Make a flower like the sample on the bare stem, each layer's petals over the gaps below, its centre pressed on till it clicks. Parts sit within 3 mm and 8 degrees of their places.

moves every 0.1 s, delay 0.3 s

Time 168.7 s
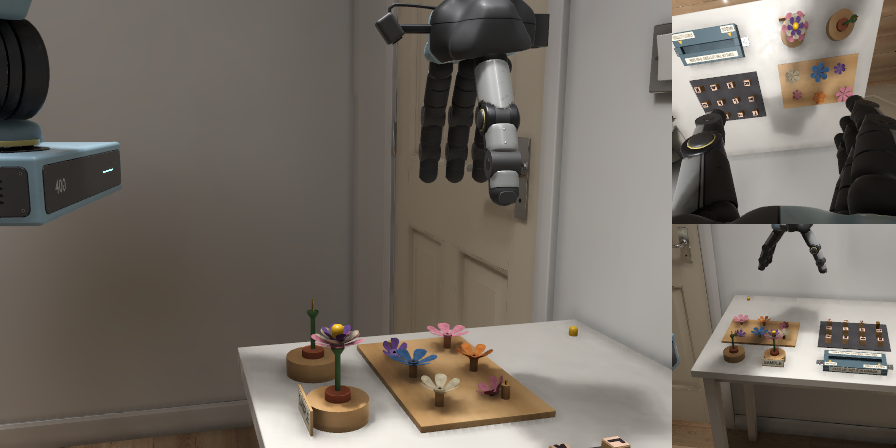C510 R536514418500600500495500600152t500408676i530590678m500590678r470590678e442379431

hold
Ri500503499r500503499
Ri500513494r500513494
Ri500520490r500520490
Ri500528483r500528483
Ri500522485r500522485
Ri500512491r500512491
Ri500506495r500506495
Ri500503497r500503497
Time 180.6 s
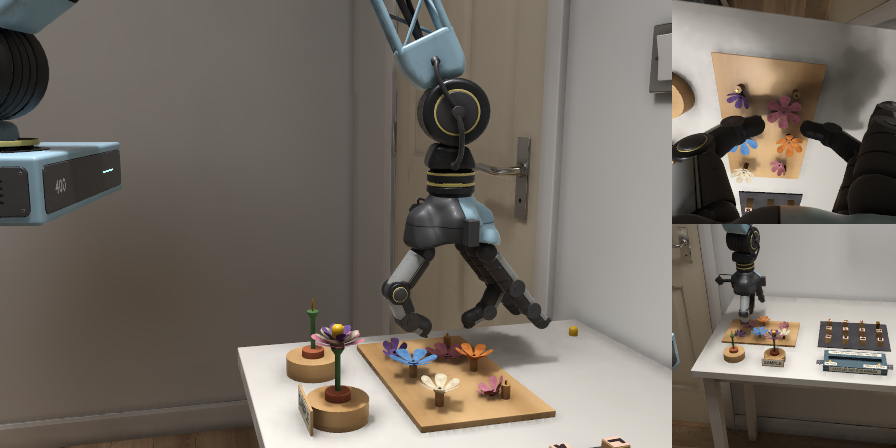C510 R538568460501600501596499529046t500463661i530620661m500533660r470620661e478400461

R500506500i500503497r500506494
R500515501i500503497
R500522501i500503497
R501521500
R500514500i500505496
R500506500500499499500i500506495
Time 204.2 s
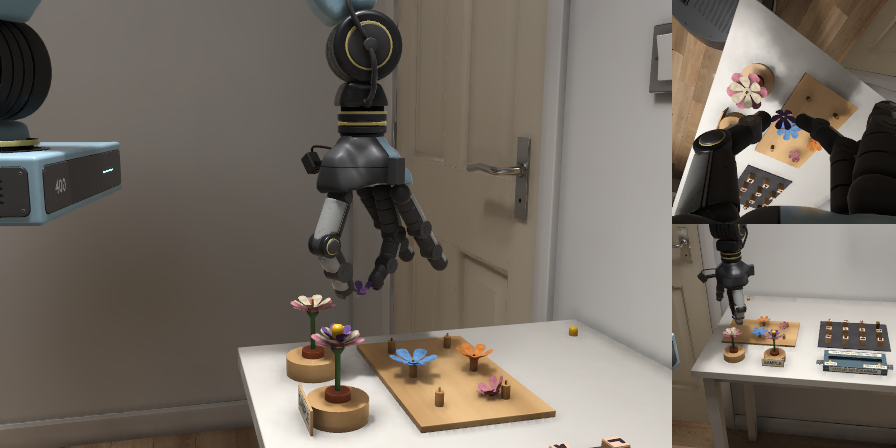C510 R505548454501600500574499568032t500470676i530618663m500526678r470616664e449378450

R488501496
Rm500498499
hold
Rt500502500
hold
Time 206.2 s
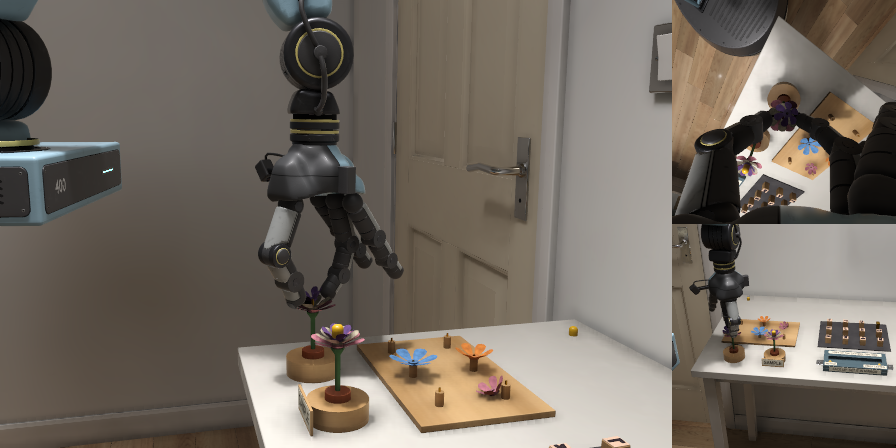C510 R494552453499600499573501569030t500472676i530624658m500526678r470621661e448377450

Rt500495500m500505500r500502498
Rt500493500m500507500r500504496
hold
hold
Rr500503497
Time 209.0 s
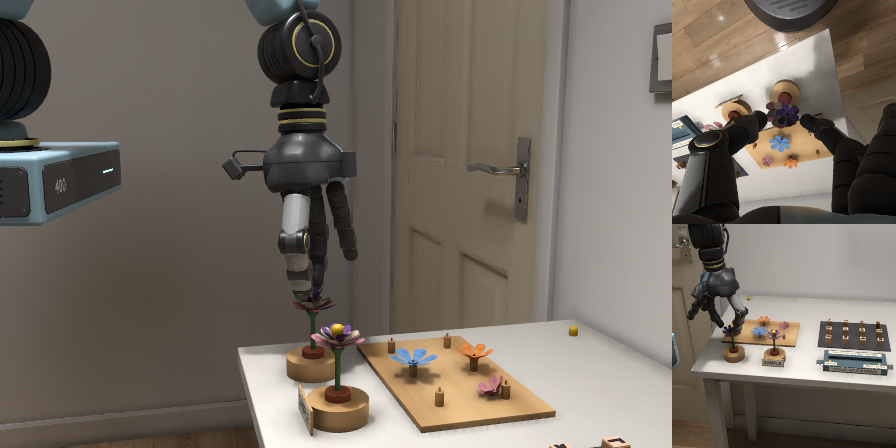C510 R493549454505599490513509599044t500465676i530625657m500533678r470624657e444374456

R498501501497481499500
R499501501497481499500
R498501500497481499500
R498501502497481499500
R498500501497482499500
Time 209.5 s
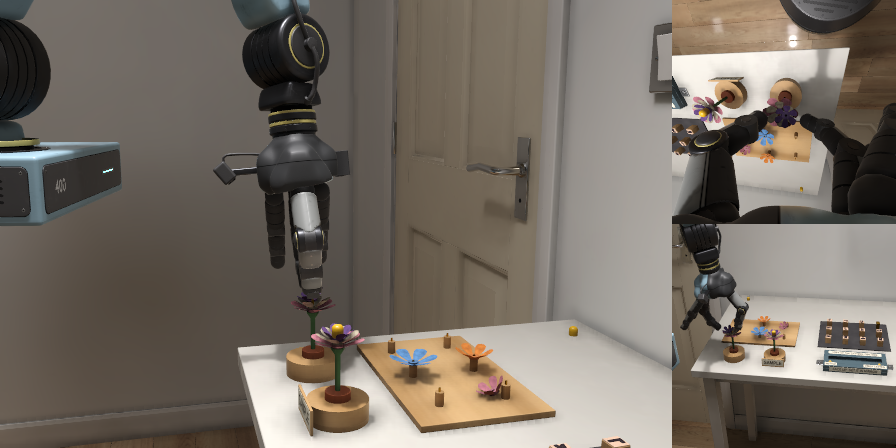C510 R492550455511599487480515597044t500465676i530625657m500533678r470624657e443374460

R499500500497485499500
R500501500498489500500
R501503500499493500500
R501504499499495500500
R501505500499496500500
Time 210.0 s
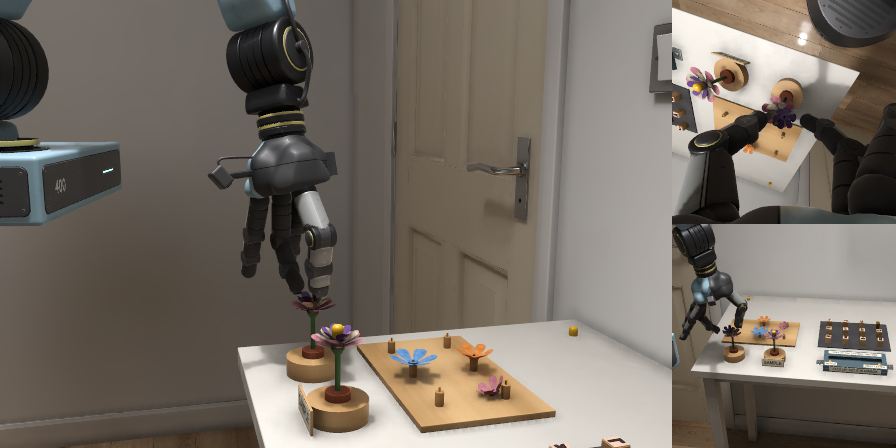C510 R492550455517598486452520585044t500465676i530625657m500533678r470624657e443373466

R501504500499496500500
R501503500
hold
hold
hold
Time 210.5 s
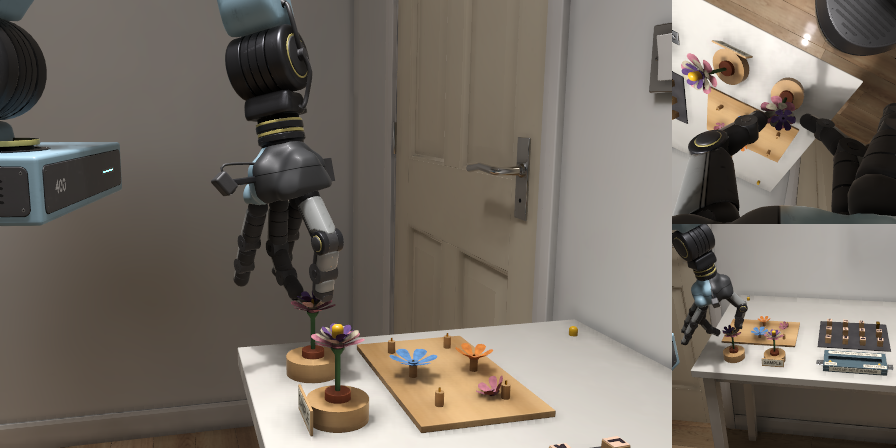C510 R492552455517598487444521580044t500465676i530625657m500533678r470624657e446375470

hold
R501500499t500502500m500497500
R502500499t500505500m500494500
hold
R501500500t500505500m500495500
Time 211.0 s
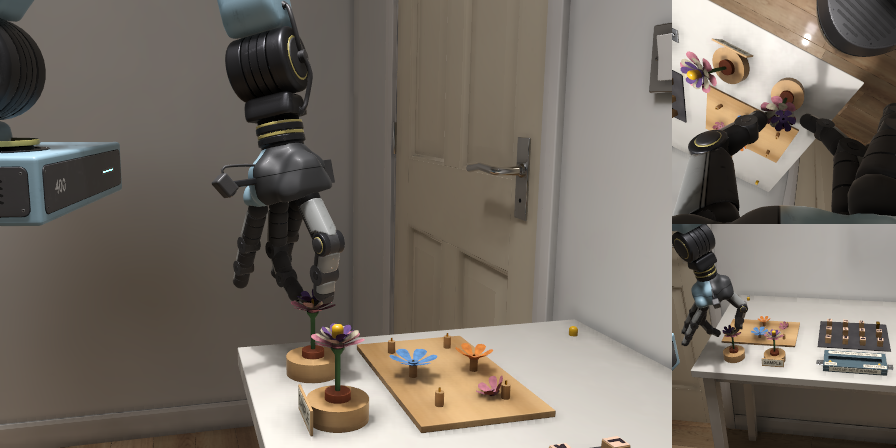C510 R492552455518598487444521580044t500465676i530625657m500532678r470624657e446375470

Rt500501499m500497499
Rt500502500i500496503m500496499r500496503
Rt500503500i500499500m500499500r500501500
Rt500502500i500498501m500497500r500499501
Ri500497503r500497503
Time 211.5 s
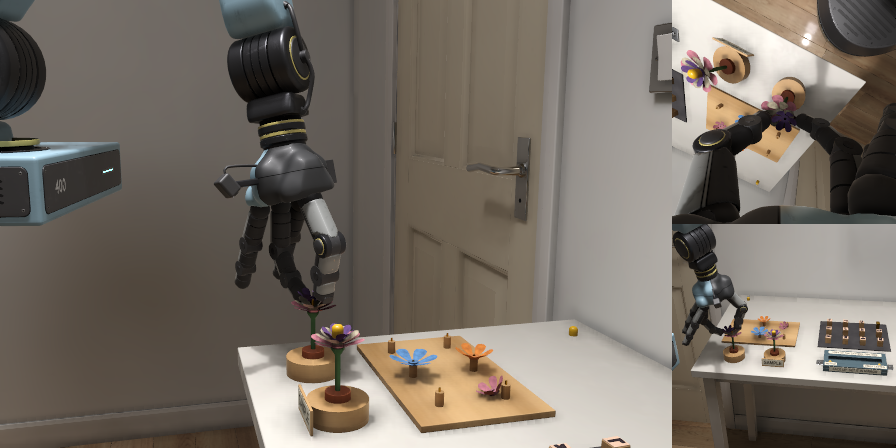C510 R493553455518598487444521580032t500470676i530624658m500525678r470623658e446375470

Ri500502499m500499500r500501499
Rt500502499i500500501m500498499r500499501
Rt500502500i500498502m500499500r500498502
Rt500501500i500497503m500501500r500497502
Rt500497500i500500499m500504500r500499500
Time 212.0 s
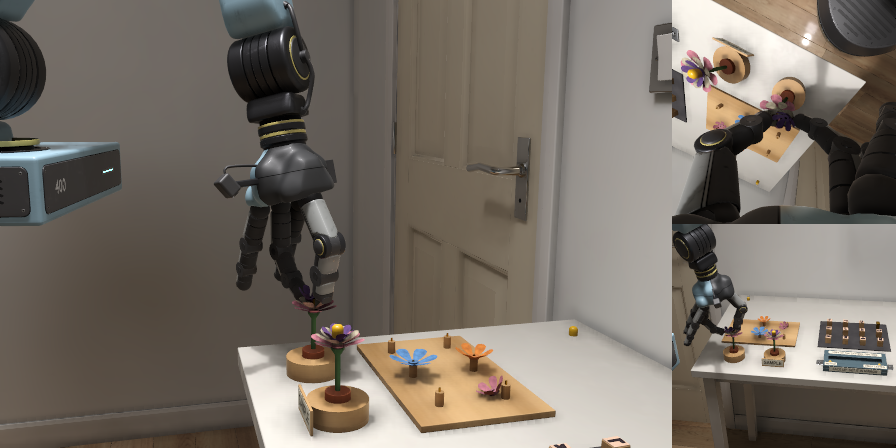C510 R493553455518598487444521580027t500472676i530623658m500523678r470623659e446375470

Rt500494500i500503497m500508500r500503497
Rt500493500i500505496m500509500r500505496
Rr500504497
hold
hold
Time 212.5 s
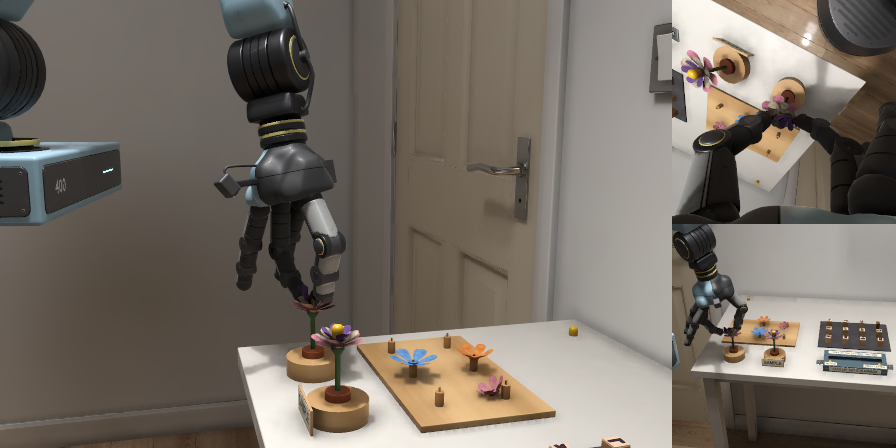C510 R493553455518598487444521580037t500469676i530623658m500529678r470623658e446375470

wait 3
R500499500500502500500
R501498500500504501500
R501497500501506502500
R501497500501507503500
R500497500501507503500
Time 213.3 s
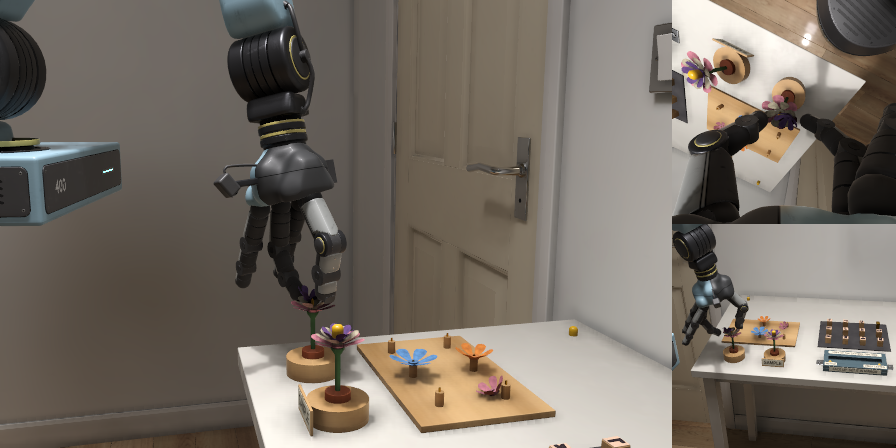C510 R493552455517598486446521582044t500466676i530625657m500533678r470625657e446375468

R501498501500507503500
R501499501500510503500
R501500501501513505500
R502500500501516506500
R502500499502518506500
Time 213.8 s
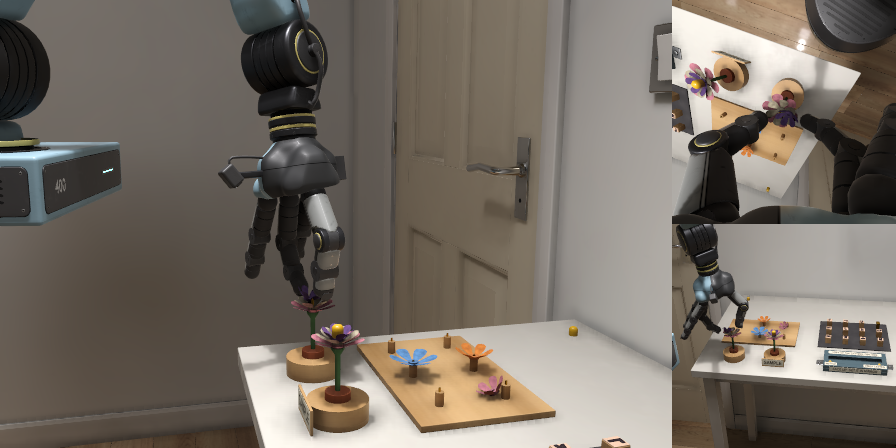C510 R493551455509598485459518590044t500466676i530625657m500533678r470625657e446375460

R502500501502518506500
R501500501501518507500
R502500500501518507500
R502501500501519507500
R502501500501519507500
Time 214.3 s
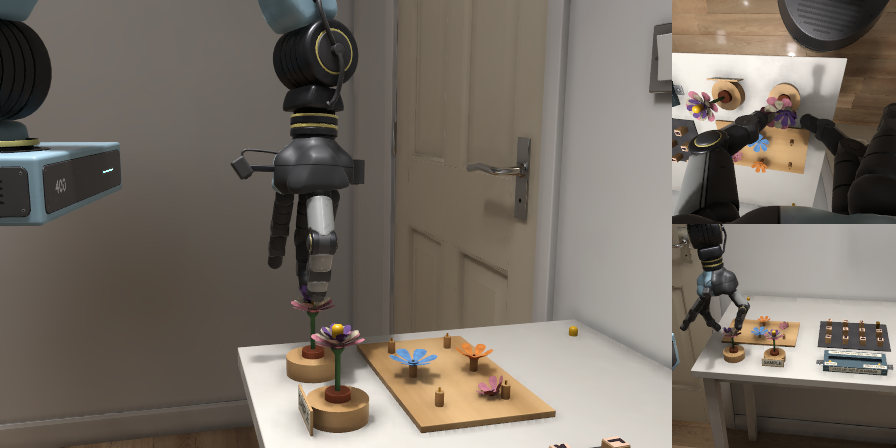C510 R494551455495599486484513598044t500466676i530625657m500533678r470625657e450378453

R502500500501518507500
R502501499502518507500
R502501499502518507500
R502501499501517506500
R502500500501515505500
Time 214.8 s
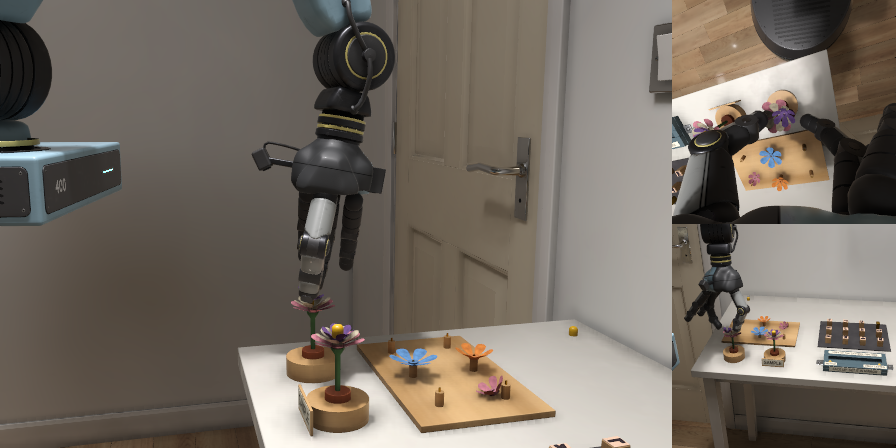C510 R494551456480598492515511598044t500466676i530625657m500533678r470625657e455382448

R500500500501511504500
R500501499501508503500
R500502500500506503500
R499501500500505502500
R500501500500504501500
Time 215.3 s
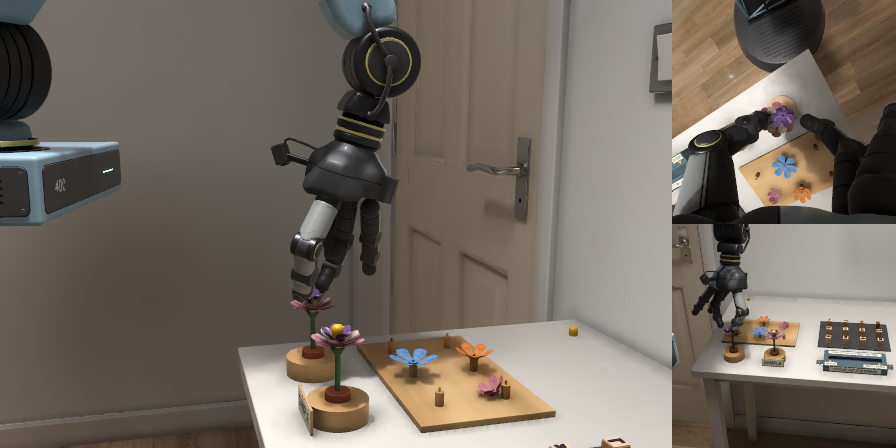C510 R495551455471596500537511592044t500466676i530625657m500533678r470625657e459385444

R500501499500504501500
R500501500
hold
hold
hold
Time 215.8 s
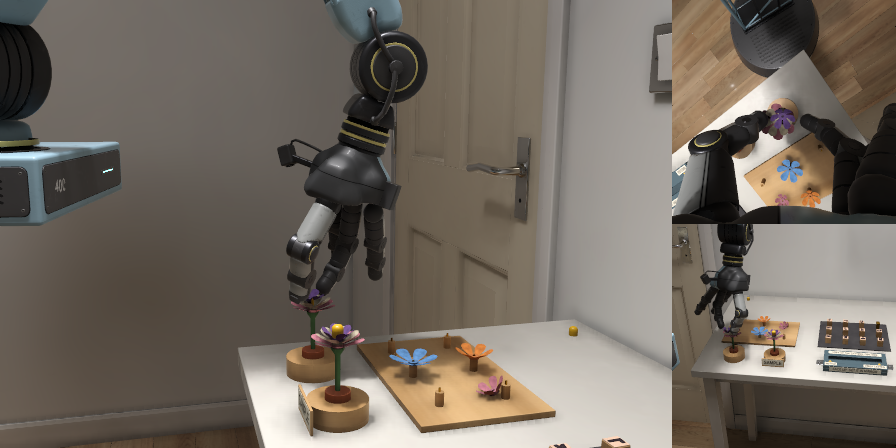C510 R495552455468595502543512589044t500466676i530625657m500533678r470625657e460386443

hold
R499501499t500502500m500497500
Rt500504499i500498501m500494499r500498501
R499501499t500501500i500499500m500499500r500499500
Rt500501500m500498500
Rt500507498i500497503m500489497r500498502
Rt500500501i500501499m500500501r500502499
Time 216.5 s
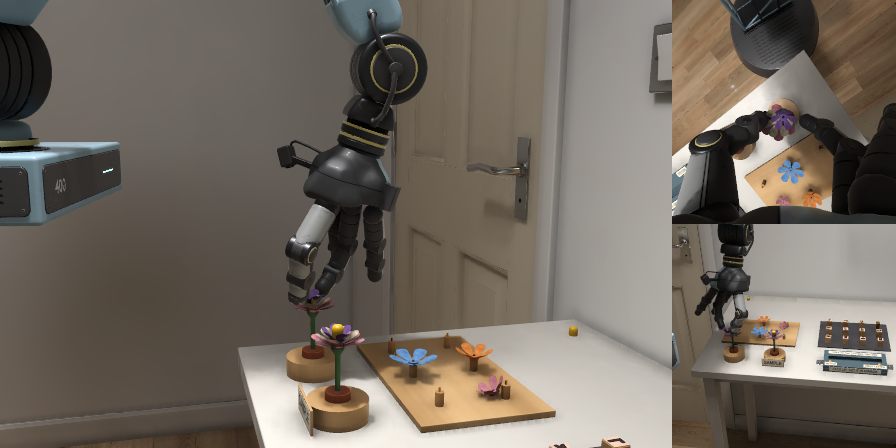C510 R494552455468595502543512589038t500468675i530623658m500529677r470623658e460386443

Rt500499501r500501500
Ri500502498m500505501r500502499
hold
Rm500501500
hold
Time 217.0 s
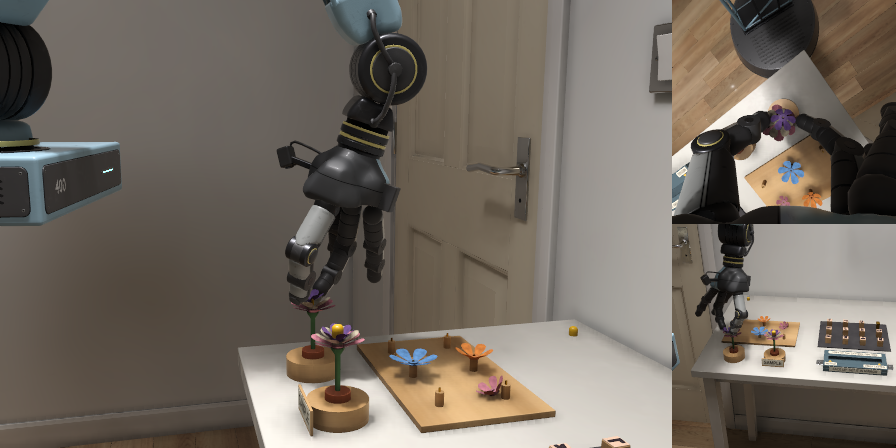C510 R494552455468595502543512589037t500468676i530624657m500528678r470625657e460386443

hold
hold
hold
hold
hold
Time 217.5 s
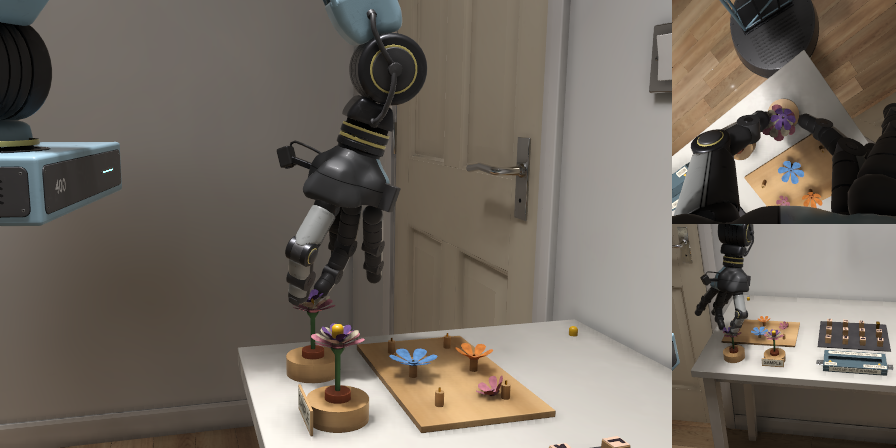C510 R494552455468595502543512589039t500468676i530625656m500530678r470624658e460386443

hold
hold
hold
hold
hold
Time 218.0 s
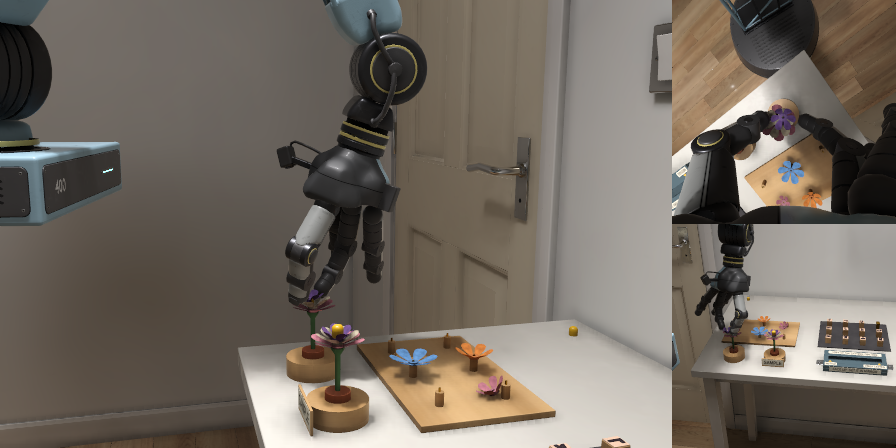C510 R494552455468595502543512589039t500468676i530625656m500530678r470624658e460386443

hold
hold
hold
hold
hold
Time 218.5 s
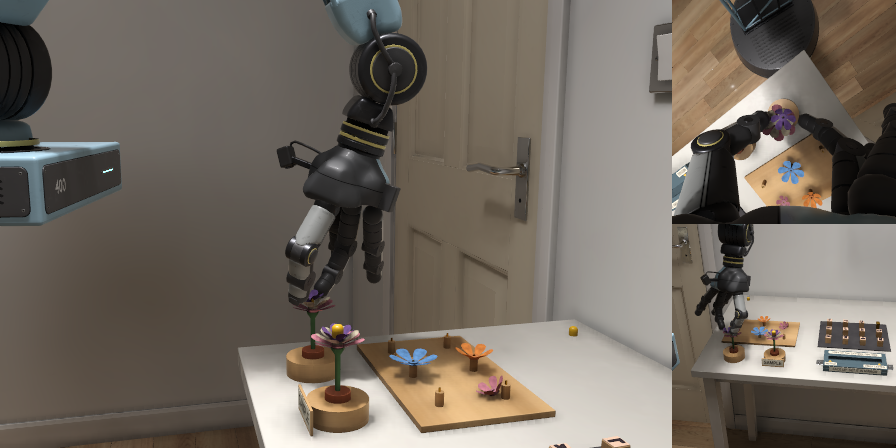C510 R494552455468595502543512589039t500468676i530625656m500530678r470624658e460386443

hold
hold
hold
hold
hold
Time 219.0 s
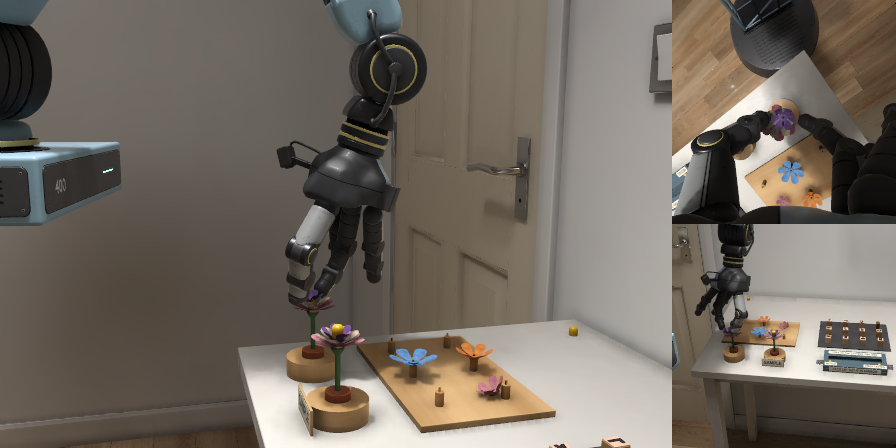C510 R494552455468595502543512589039t500468676i530625656m500530678r470624658e460386443

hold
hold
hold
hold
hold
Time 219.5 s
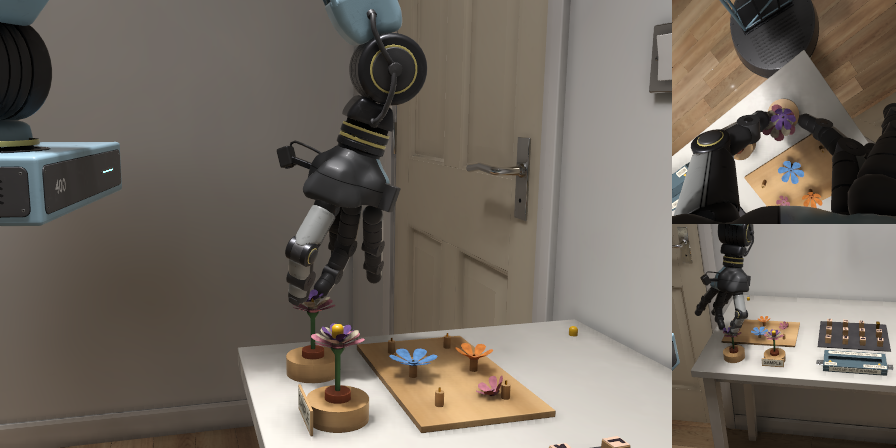C510 R494552455468595502543512589039t500468676i530625656m500530678r470624658e460386443

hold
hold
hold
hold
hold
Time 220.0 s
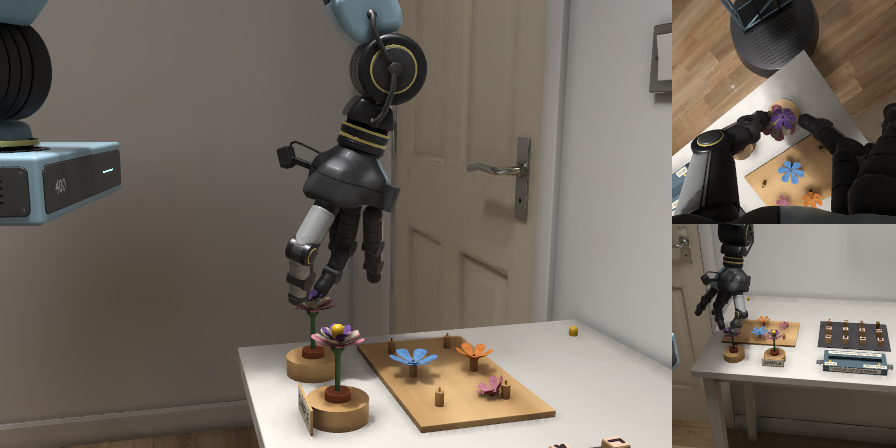C510 R494552455468595502543512589039t500468676i530625656m500530678r470624658e460386443

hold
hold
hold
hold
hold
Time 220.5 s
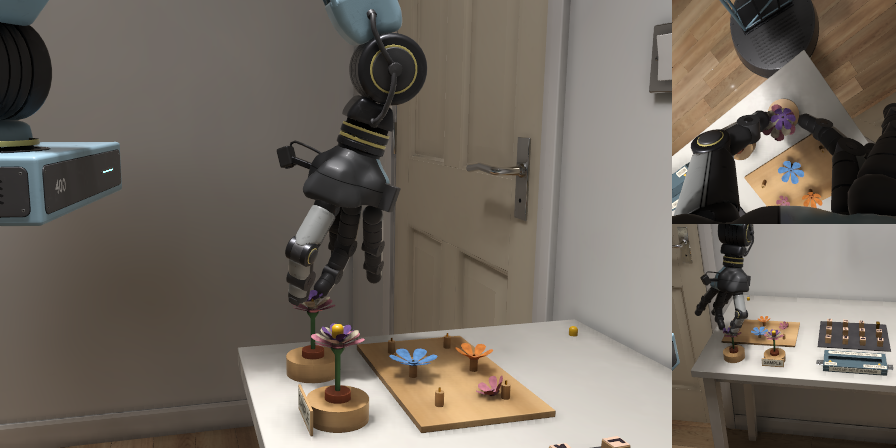C510 R494552455468595502543512589039t500468676i530625656m500530678r470624658e460386443

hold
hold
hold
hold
R499501500501497500500
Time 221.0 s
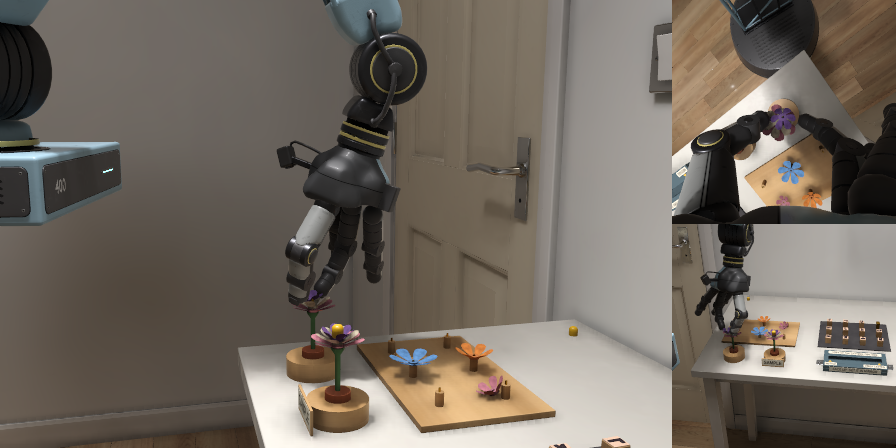C510 R494552455468595502543512589039t500468676i530625656m500530678r470624658e460386443

R498501500502495500500
R498501500502496500500
hold
hold
hold
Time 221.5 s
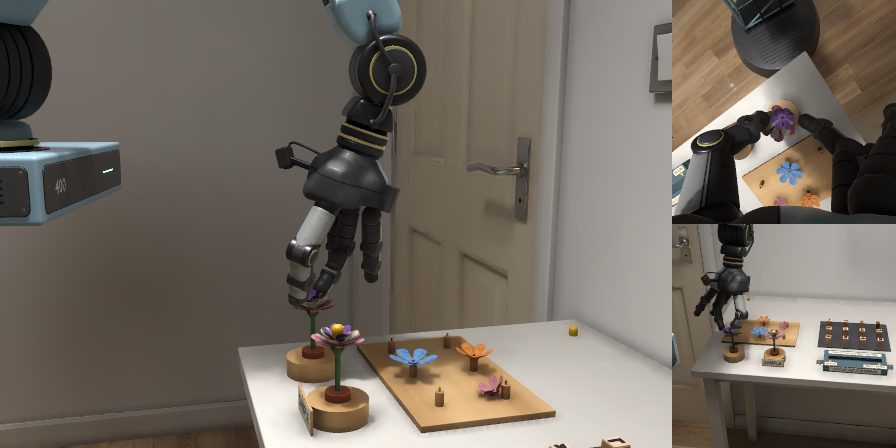C510 R494553455468595502539511591039t500468676i530625656m500530678r470624658e460387442

hold
Rt500504500m500496500
Rt500502500i500500501m500498500r500501499
Rt500503499i500498502m500496499r500499501
Rt500502500i500500501m500498500r500501499
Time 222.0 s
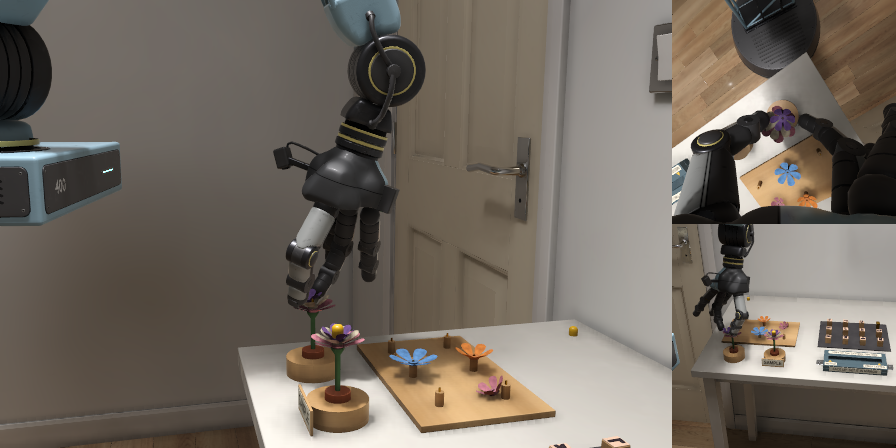C510 R494553455468595503539510592038t500468676i530624656m500529678r470624658e460387442

Ri500499501m500497499r500501499
Rt500502500i500496503r500499501
Ri500494505m500497499r500498502
Rt500502499i500494505r500497502
Ri500495504
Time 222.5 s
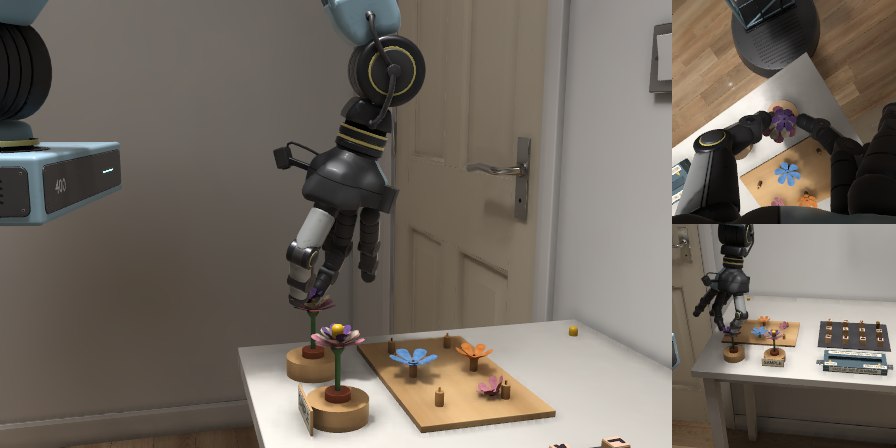C510 R494553455468595503539510592032t500471676i530623658m500526678r470622659e460387442

Ri500496503m500498500r500499501
Rr500496503
hold
Ri500499501r500498501
Rr500498501
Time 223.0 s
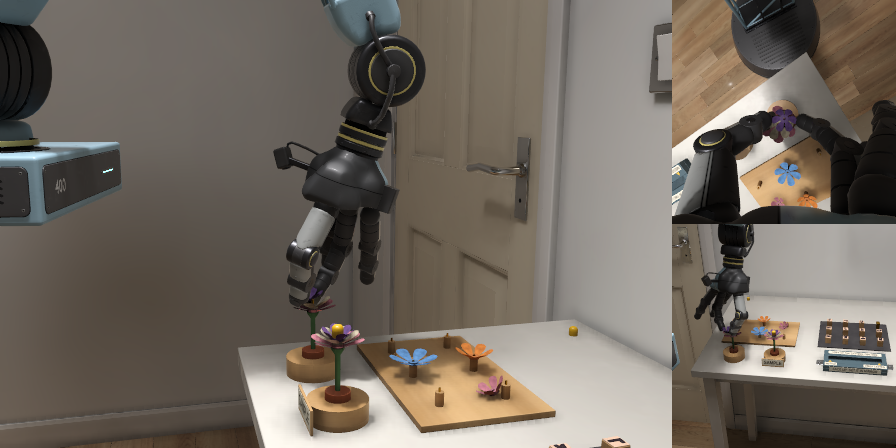C510 R494553455468595503539510592032t500471675i530616664m500526678r470619662e460387442

hold
hold
hold
hold
hold
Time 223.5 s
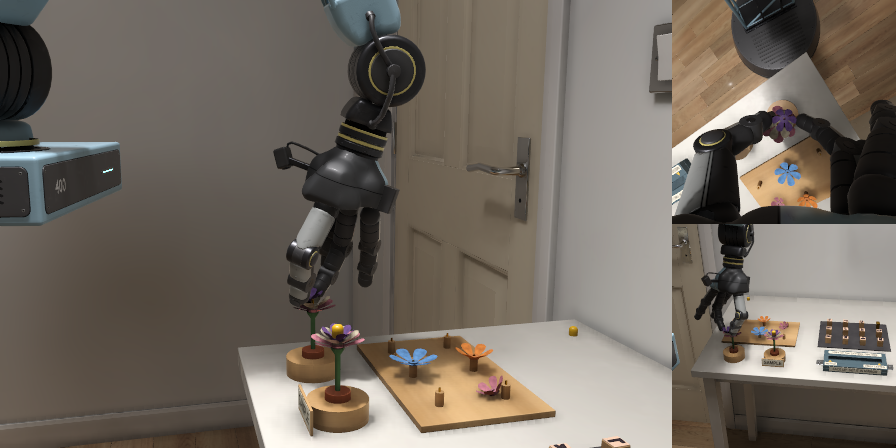C510 R494553455468595503539510592031t500472675i530615665m500526678r470615665e460387442

R500497500
R500495500
R500495499500501500500
R500496499500502500500
R500497499500502499500
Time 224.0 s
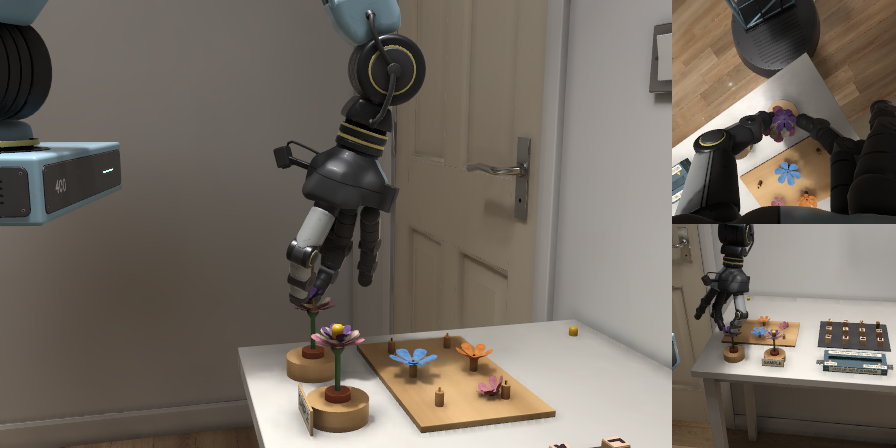C510 R494552455468595503539510592031t500472675i530615665m500526678r470615665e459386442

R500497499500503499500
R500498499500503499500
R500499499500503500500
R500499499500503500500
R500498499500504499500
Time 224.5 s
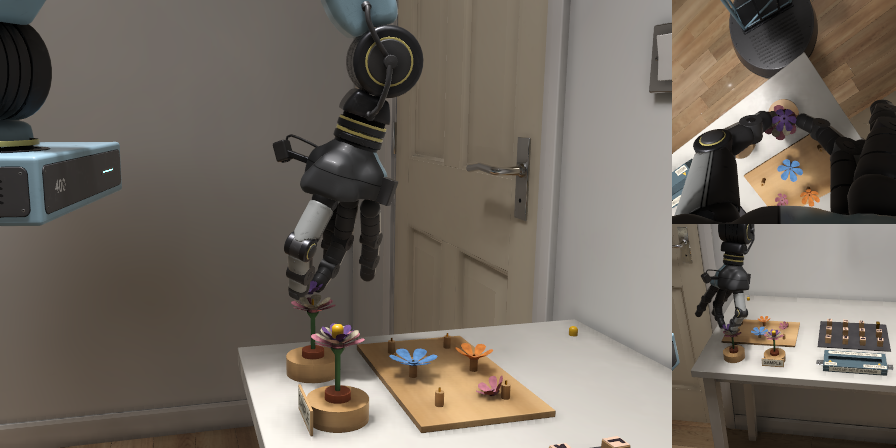C510 R494550455470595504543510590031t500472675i530615665m500526678r470615665e457385442

R500498499500504499500
R499499499500503499500
R500499499500503499500
R500499499500504499500
R500499499500504499500
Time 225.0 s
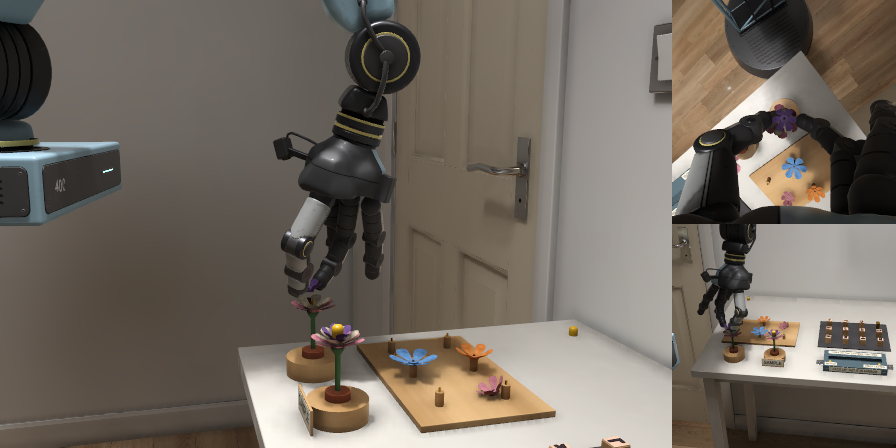C510 R494550454471595506548509587031t500472675i530615665m500526678r470615665e456384442

R500499499500504499500
R500499499500504499500
R500499498500505499500
R501499498500505499500
R501499499500504499500
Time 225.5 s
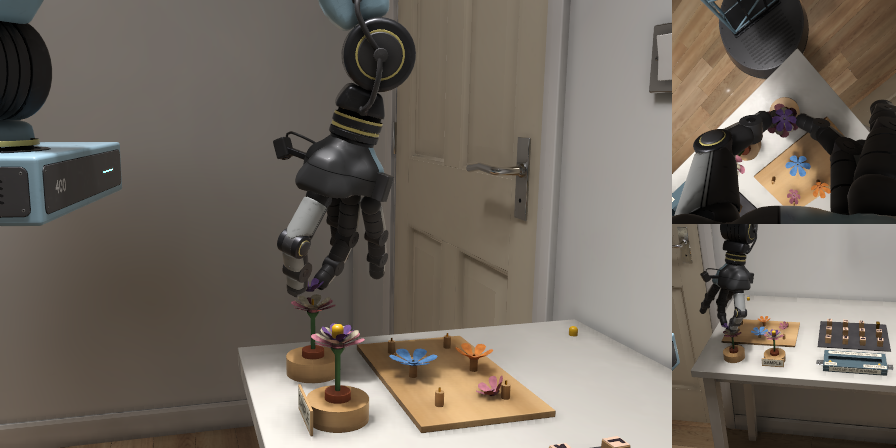C510 R494549454473596508554508584031t500472675i530615665m500526678r470615665e455383441

R500499499500504499500
R500499499500504499500
R500499498500504499500
R500499499500504499500
R500499499500505499500
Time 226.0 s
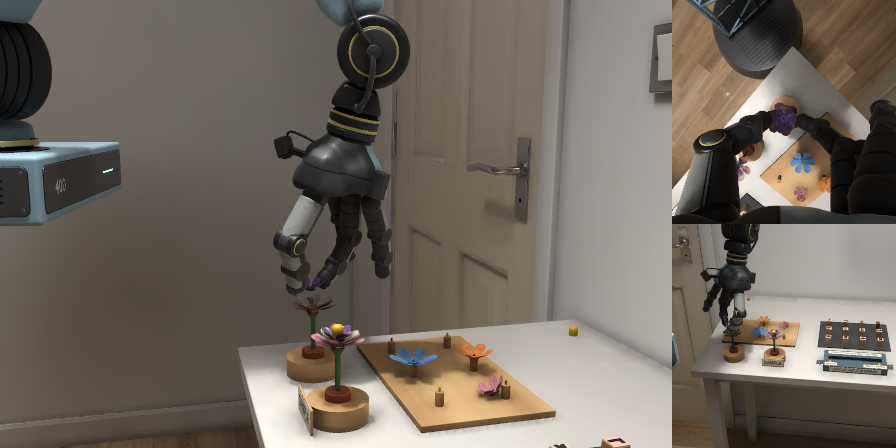C510 R494549453476596510561507579031t500472675i530615665m500526678r470615665e453382441

R500499499500505499500
R500499498500504499500
R500499499500504499500
R500499499500504499500
R500499499500505499500
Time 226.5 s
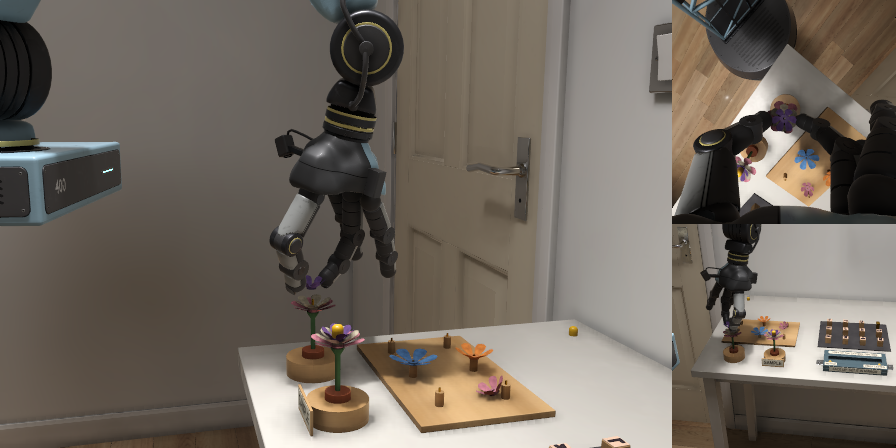C510 R494548453478597511567506574031t500472675i530615665m500526678r470615665e452381440

R500499499500505499500
R500499499500504499500
R500499499500504499500
R500499499500504499500
R500499499500504499500
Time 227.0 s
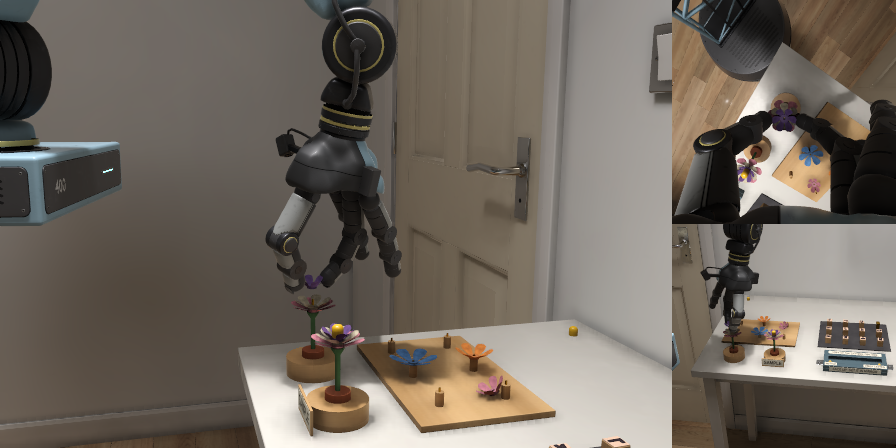C510 R494548452480597513573505569031t500472675i530615665m500526678r470615665e450381440

R500499499500504500500
R500500499
hold
hold
hold
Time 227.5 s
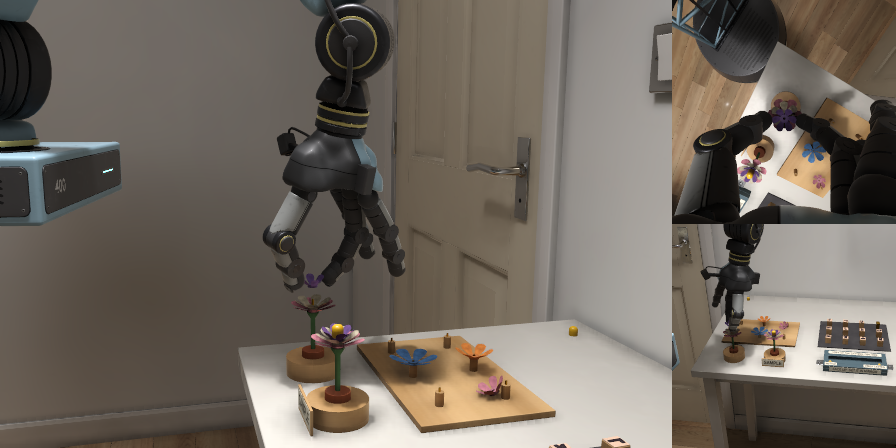C510 R495548452482597514577505564031t500472675i530615665m500526678r470615665e449380440

R500503500
R500506500
R500508500
R500507500
R500504500
hold
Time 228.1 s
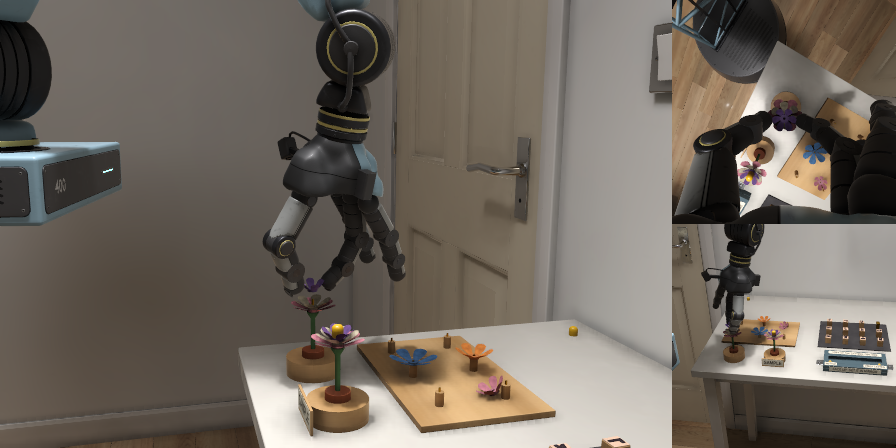C510 R495550452482597514577505564031t500472675i530615665m500526678r470615665e451381439

hold
R500502500
R500503500
R500503500
R500503500
R500503500
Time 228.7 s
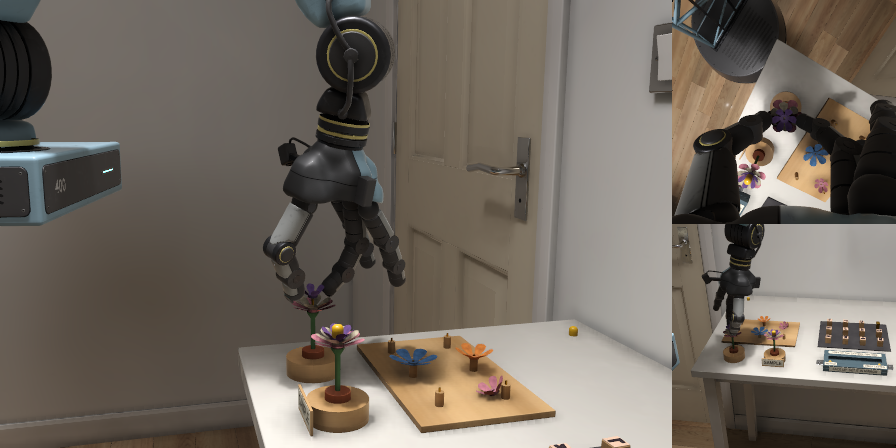C510 R495551452482597514577505564031t500472675i530615665m500526678r470615665e452382439

R500504500
hold
hold
hold
hold
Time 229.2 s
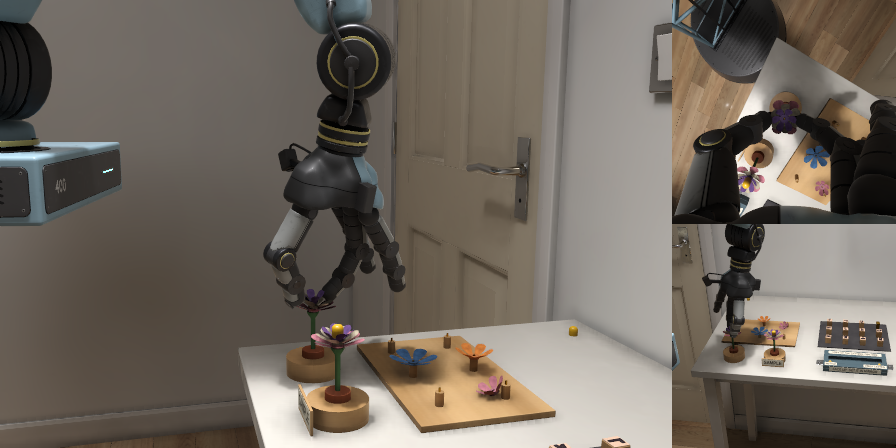C510 R495553452482597514577505564031t500472675i530615665m500526677r470615665e454383439

hold
hold
hold
hold
hold
